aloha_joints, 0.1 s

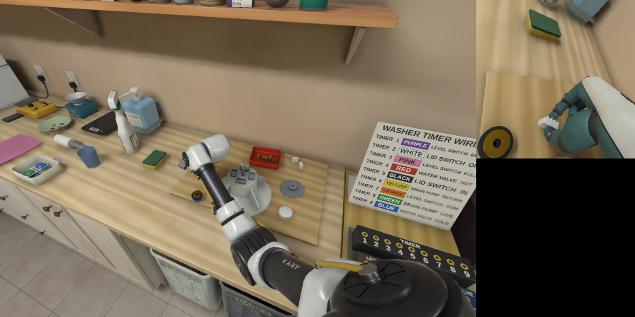R joints 35 6 78 6 -76 -2, 619 -276 954, 0 -1 -100, 100 0 0, 1, tips 15 34 124, 17 57 125, 7 44 65, -10 41 57, -21 41 52. Torso joints 424. Base. Head -35 40. Camera 64 -52 1537, 62 -44 -65, -57 -82 0
[0.612, 0.102, 1.355, 0.096, -1.319, -0.031, 0.01, 0.015, 0.034, 0.124, 0.017, 0.057, 0.125, 0.007, 0.044, 0.065, -0.010, 0.041, 0.057, -0.021, 0.041, 0.052, 0.424, 0.000, 0.000, 0.000, -0.611, 0.697]

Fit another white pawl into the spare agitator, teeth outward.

[0.652, 0.137, 1.323, 0.345, -1.363, -0.359, 0.00, 0.017, 0.045, 0.121, 0.018, 0.046, 0.122, 0.007, 0.045, 0.063, -0.011, 0.042, 0.056, -0.021, 0.041, 0.051, 0.424, 0.000, 0.000, 0.000, -0.611, 0.697]
